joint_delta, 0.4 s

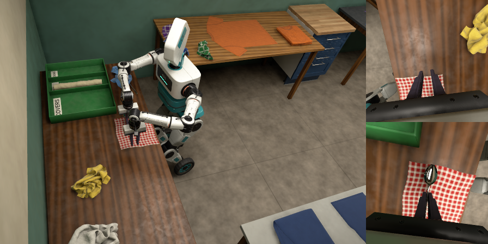R joints 89 -4 -85 71 88 -95 -5, 454 84 62, -1 0 -100, -98 18 1, 7. L joints 106 50 -96 84 100 -97 -66, 513 313 137, 0 0 -100, 98 -19 0, 24. Torso joints 272. Base. Camera 974 1316 1606, -42 -52 -74, -85 51 12

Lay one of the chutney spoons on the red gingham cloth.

R503538495537506504522493 L505457485471512515486500 B500500517
